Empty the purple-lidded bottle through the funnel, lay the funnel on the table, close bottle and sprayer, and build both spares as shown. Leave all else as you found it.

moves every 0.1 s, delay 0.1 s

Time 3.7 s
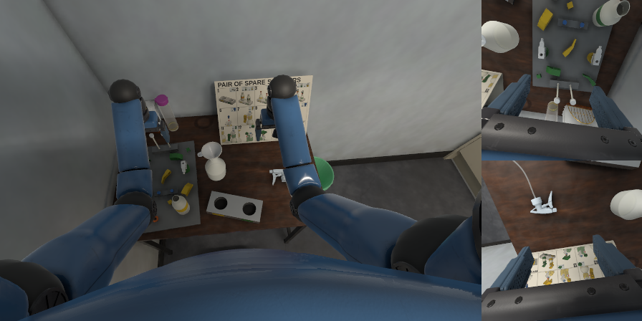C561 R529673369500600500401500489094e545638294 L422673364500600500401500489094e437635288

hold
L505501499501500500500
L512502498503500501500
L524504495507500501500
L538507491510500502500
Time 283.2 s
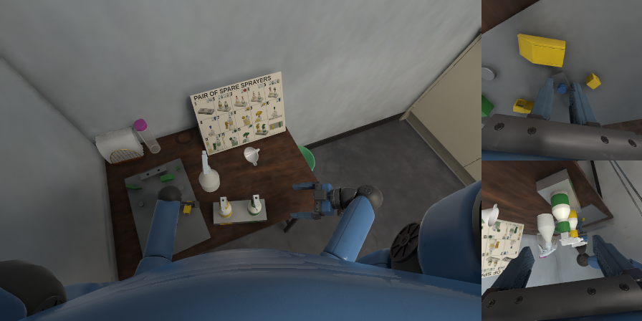C561 R547693315418556513484500401093e548648243 L430738316479598503486500401028e447649241

L500500499500500500481
hold
hold
hold
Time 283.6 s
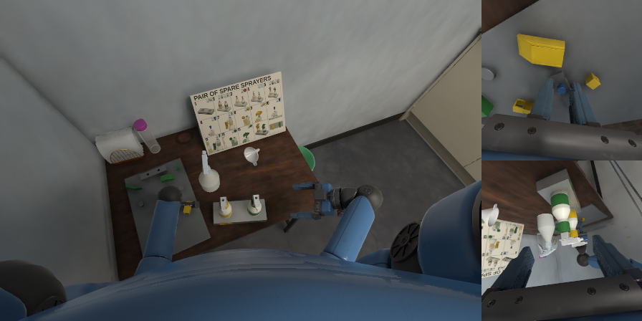C561 R547693315418556513484500401093e548648243 L430738315479598503486500401028e447649241

hold
hold
hold
L500500500500500500496
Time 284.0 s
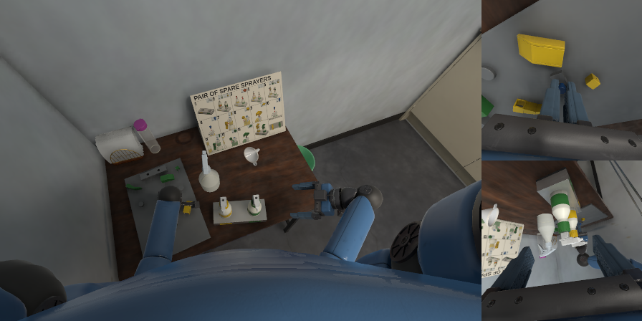C561 R547693315418556513484500401093e548648243 L430738315479598503486500401012e447649241

hold
hold
L500496500
L500490501500501500500
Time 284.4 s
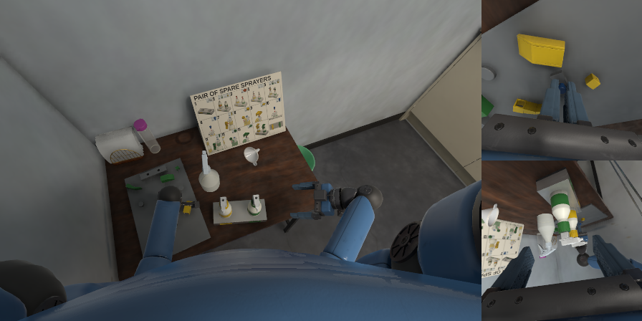C561 R547693315418556513484500401093e548648243 L430738315479598503486500401012e447649241

L503481502500505500500
L507471503500510500500
L516460505500518500500
L525453508500524500500
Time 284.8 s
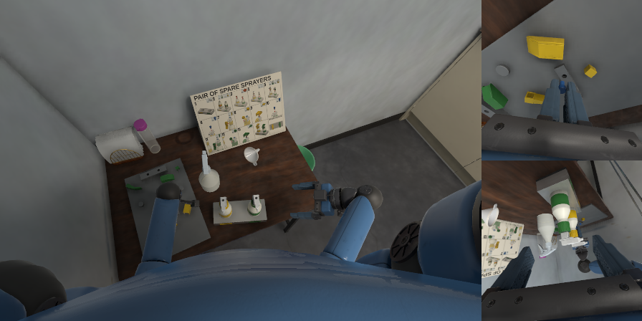C561 R547693315418556513484500401093e548648243 L433728316480598505474500403012e447649237

L535451508500528500500
L544452507500530500500
L551455505499530500500
L555459501499530499500
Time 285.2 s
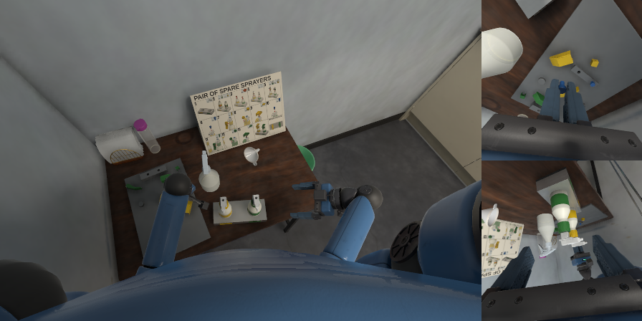C561 R547693315418556513484500401093e548648243 L449707320483598514437500423012e446649233

L558464497499531499500
L559470494500532499500
L553477493500531500500
L544485493499528500500
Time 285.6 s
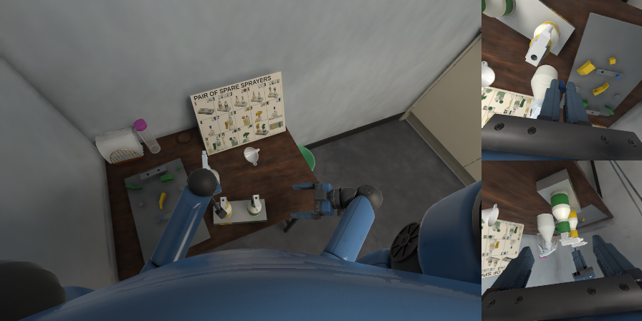C561 R547693315418556513484500401093e548648243 L476691318492598520406500465012e445649236

L531492495499522499500
L518497497500515499500
L507499499
L502500499500502500500
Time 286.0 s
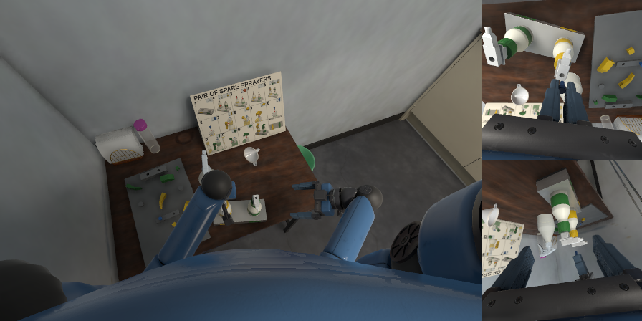C561 R547693315418556513484500401093e548648243 L485689317497598521401500487012e446649238

hold
hold
hold
L500501500
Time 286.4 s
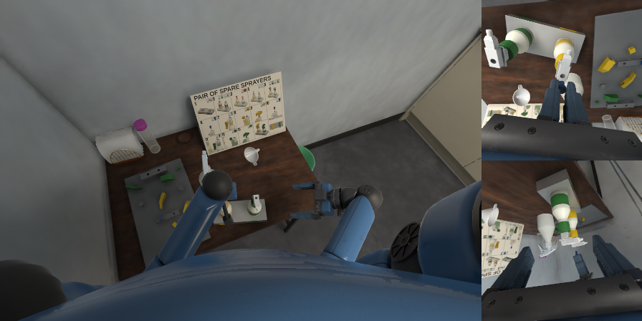C561 R547693315418556513484500401093e548648243 L485689317498598521401500488012e446649238

L500503500
L500505500
L500506500499500500500
L500507500
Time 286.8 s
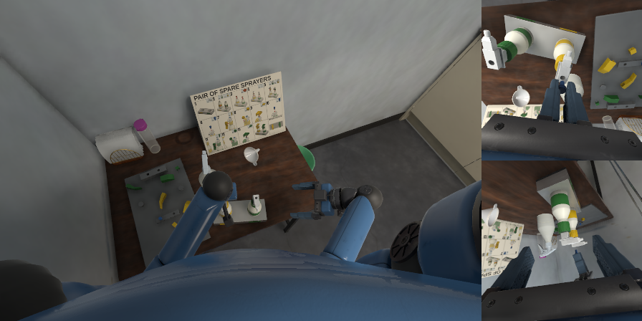C561 R547693315418556513484500401093e548648243 L485691317497598520401500488012e446649238

L500507500
L500507499
L500505500
L500503500
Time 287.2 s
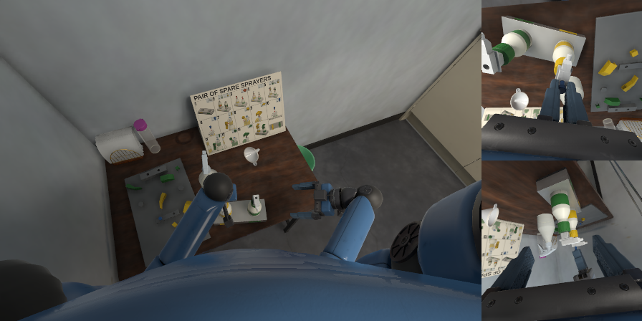C561 R547693315418556513484500401093e548648243 L485694316497598520401500488012e446649238

hold
hold
L500500500
hold
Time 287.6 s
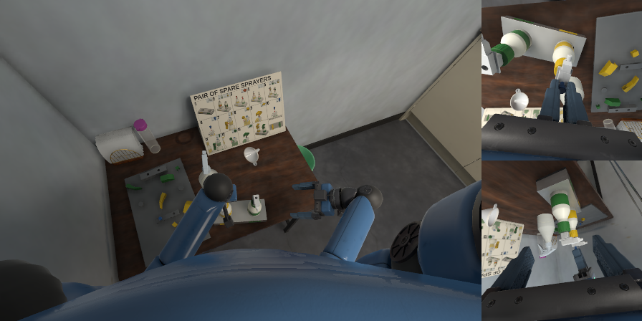C561 R547693315418556513484500401093e548648243 L485694317497598520401500488012e446649238

hold
L500501500
L500502500
L500503500
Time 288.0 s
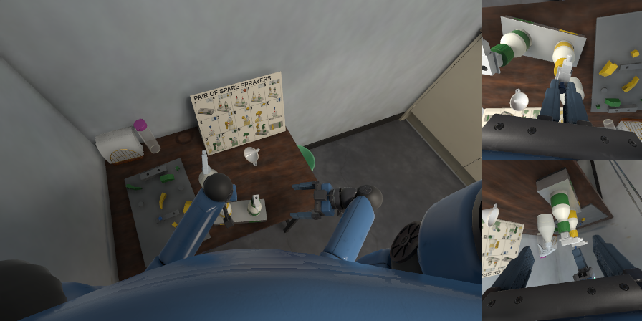C561 R547693315418556513484500401093e548648243 L485695317497598520401500488012e446649238

L500503500
L500503500
L500502500500500500515
L500501500500500500511
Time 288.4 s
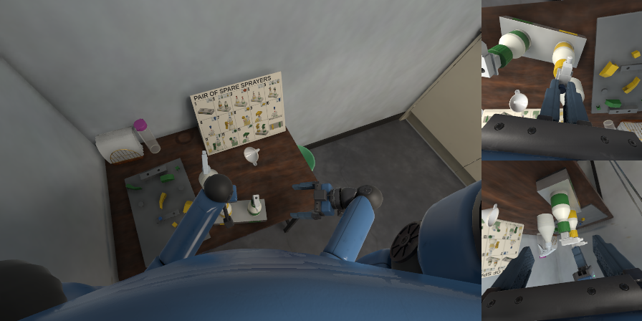C561 R547693315418556513484500401093e548648243 L485696317497598520401500488012e445649237

hold
hold
hold
L500496499
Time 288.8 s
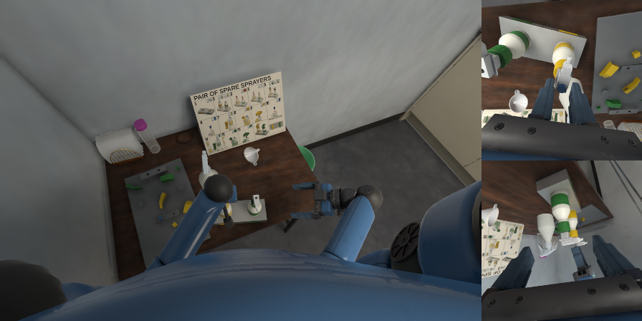C561 R547693315418556513484500401093e548648243 L485696317497598520401500488023e445649237

L499492498
L495489498499500500500
L488488498497500501500
L475492499494499501500
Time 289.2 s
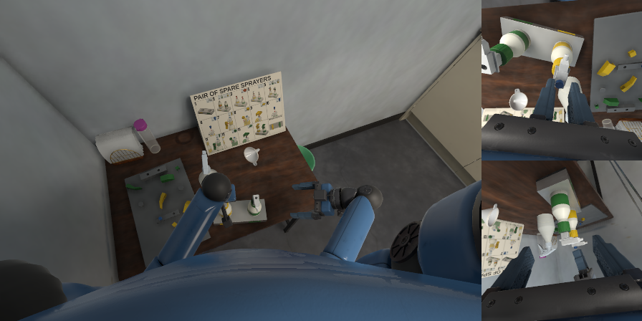C561 R547693315418556513484500401093e548648243 L483692316497598518401499488023e445649237

L462499502492499502505
L450509505491499503500
L443517507491500503500
L440523508493499502500
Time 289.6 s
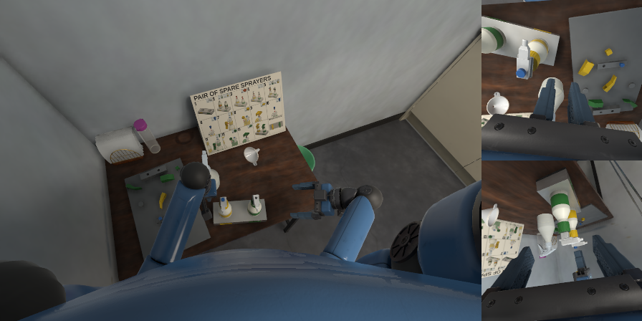C561 R547693315418556513484500401093e548648243 L462695317494600505401495487028e447649238

L440527509495499501500
L441530509497499501500
L442532508498498500500
L445535508500497499500
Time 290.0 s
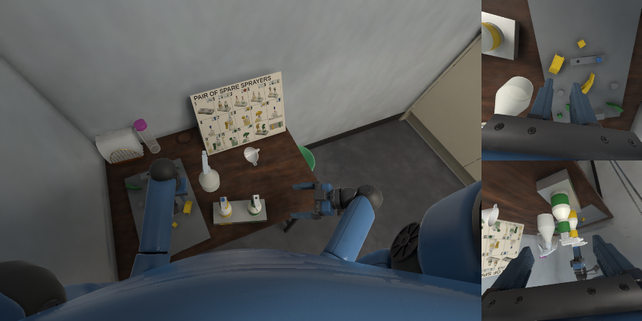C561 R547693315418556513484500401093e548648243 L440706321495600499401494486028e447649240

L449538508501497498503
L458537507501497498500
L468533505501496498500
L479525503501497499495
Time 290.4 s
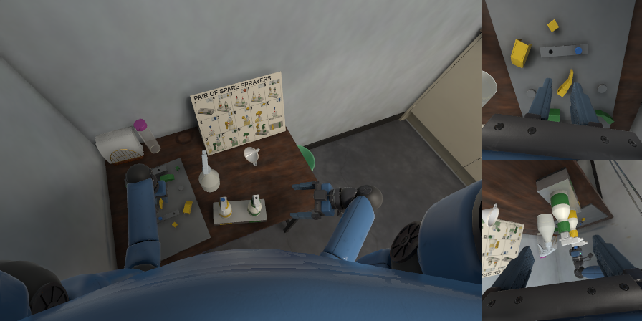C561 R547693315418556513484500401093e548648243 L420722323499600499402499481031e445649248

L489517501
L496508501500499500500
L499502500500499500504
hold
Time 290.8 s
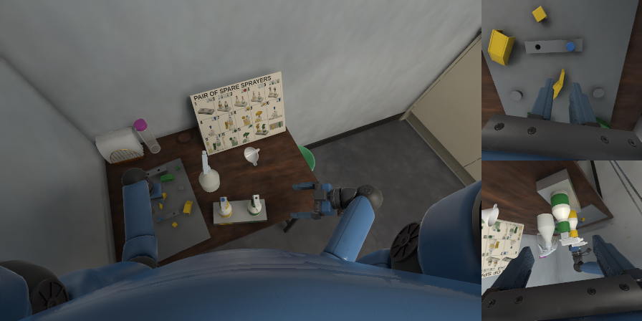C561 R547693315418556513484500401093e548648243 L415728324500600500402500478025e443648252

hold
hold
hold
L500503499500501500500
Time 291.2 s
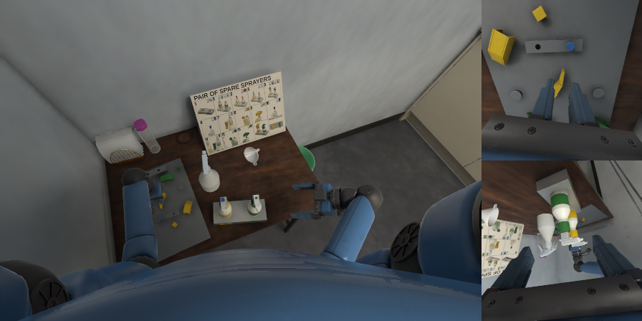C561 R547693315418556513484500401093e548648243 L415728324500600500402500478025e443648252

L500506499
L500511500
L500515500500501500500
L500518500
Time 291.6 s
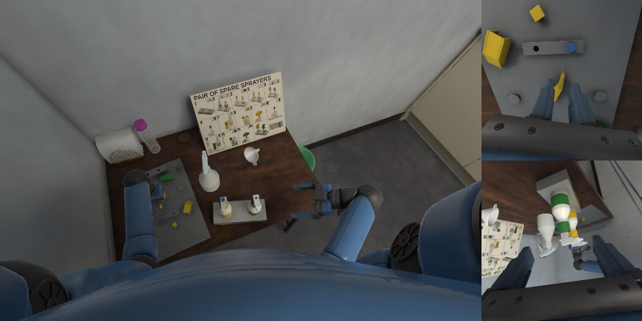C561 R547693315418556513484500401093e548648243 L415732324500600500402500479025e442648253

L500518500
L500515499
L500511499
L500506500
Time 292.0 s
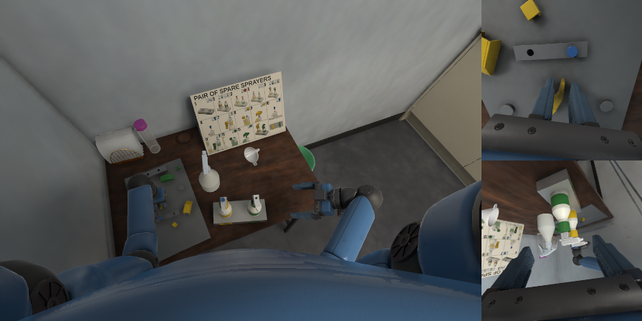C561 R547693315418556513484500401093e548648243 L415739324500600500402500480025e441648256

L500503501
hold
hold
L500500499500501500475
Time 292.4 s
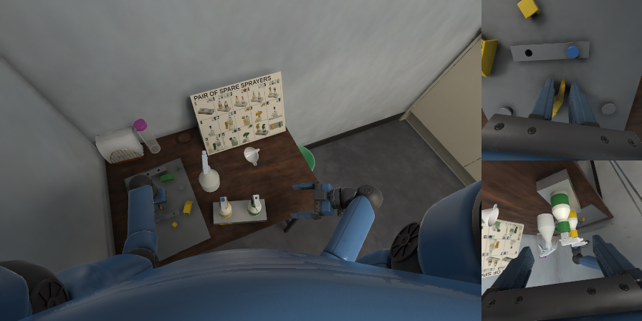C561 R547693315418556513484500401093e548648243 L415741324500600500402500480025e441647257

hold
hold
hold
hold
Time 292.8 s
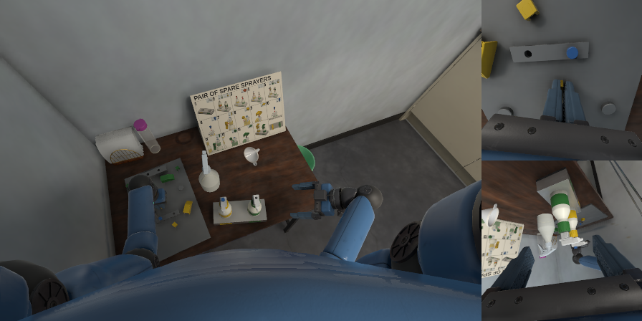C561 R547693315418556513484500401093e548648243 L415741324500600500402500481007e441647257

hold
hold
hold
R495497504502498500495 L500496500
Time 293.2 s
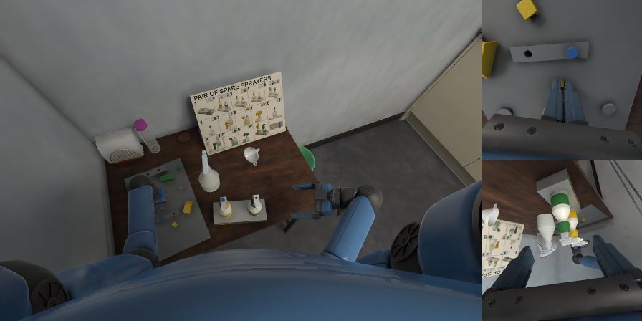C561 R547693315418556513484500401093e548648243 L415741324500600500402500481006e441647257

R489495509505494498477 L500491500
R479492514509489496500 L502483500501503497500
R469488518514484495460 L506475501502508493500
R459483518519477494461 L515466500505514487500
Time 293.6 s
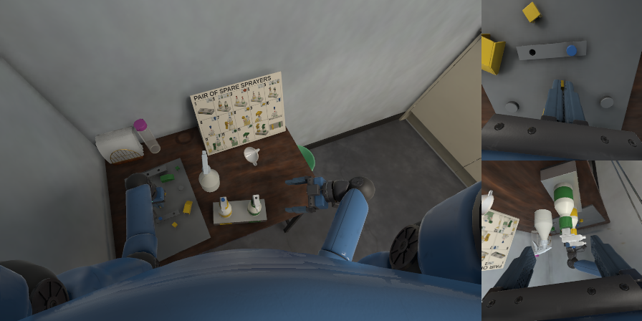C561 R538689321420559508500514401073e550649244 L416734324505600501401505486006e442648253

R451481515523472493465 L524459499507520482500
R447480509526469492500 L536457499510525479500
R446480503528468492492 L545457498514527476500
R447482499528468492500 L552458496516528475500
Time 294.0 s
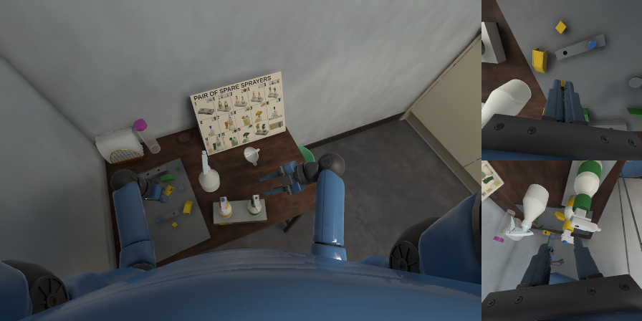C561 R518682325425566497540541418036e554649247 L429718324531595508406529517006e444649248

R447483496527469491500 L555459496518528475500
R447483495526470490500 L556461495520528475500
R447484495525470490500 L554461494521526475500
R451486496521473491500 L547464494520522478500
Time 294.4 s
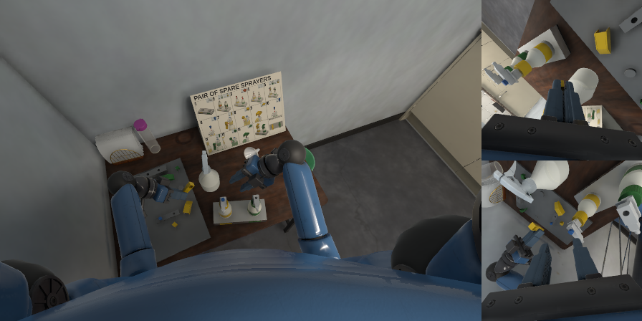C561 R495675323438579494576556467036e554649252 L452700322566574512437546562006e446649243

R457487497517477493500 L538469496517518481500
R468490499512482495500 L527478497513512485500
R479494500507488497500 L517486498509507490500
R490497499503494499500 L508493498
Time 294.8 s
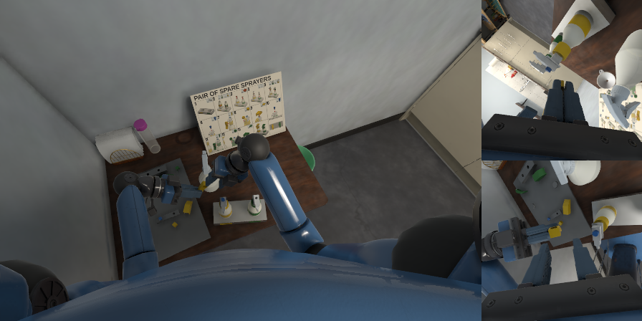C561 R478670321449586494586552505036e549648261 L467689320584553509465541584006e447649241

L503497499501501498500
hold
L500500500
hold
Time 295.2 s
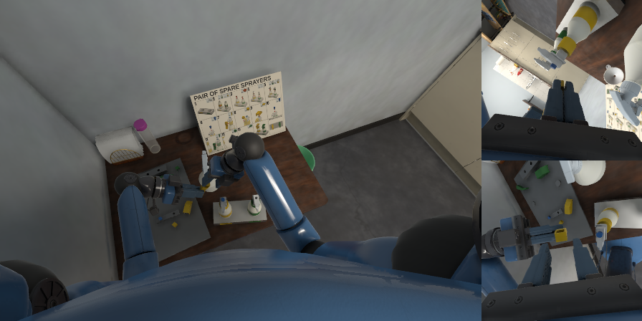C561 R477670321449586494585551509036e547648263 L468687320586550509468540586006e447649241

R498503501
R496507501500500499500
R494511500500500498500
R492514500499500498500
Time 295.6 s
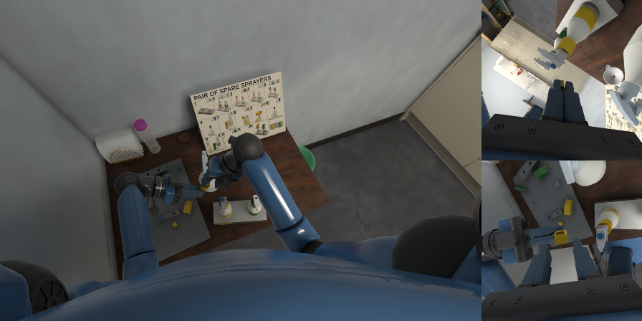C561 R476672322450586494586550509036e547648263 L468687320586550509468540586006e447649241

R492514500
R493512500
R495508499
R497504500
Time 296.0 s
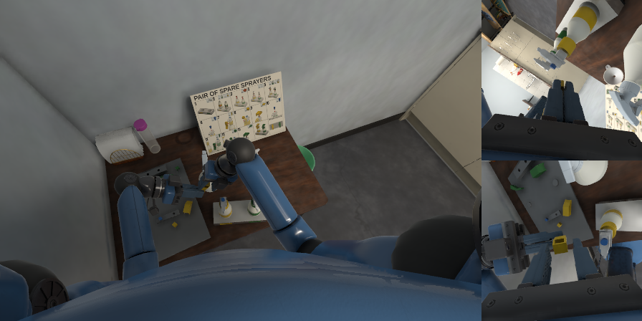C561 R472678321451587493587549508036e546648263 L468687320586550509468540586006e447649241

R499502500
hold
hold
R500500500500499500477
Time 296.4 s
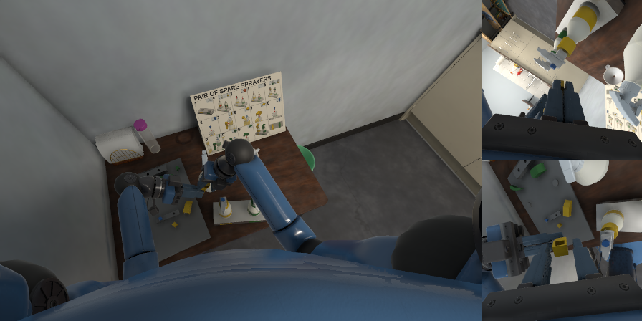C561 R472679321451587493587549508036e546648263 L468687320586550509468540586006e447649241

hold
hold
hold
hold
